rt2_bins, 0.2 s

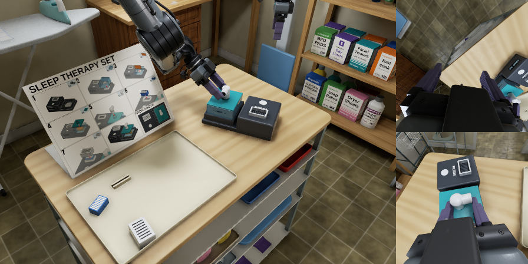R 367 7 117, 73 -18 -66, -24 -97 0, 46. L 557 319 226, 0 0 -100, 0 -100 0, 94. Base. Camera 415 -950 742, -10 75 -65, 99 15 1

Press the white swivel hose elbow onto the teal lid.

0 128 128 128 129 127 128 101 128 128 128 128 128 128 0 128 128 128
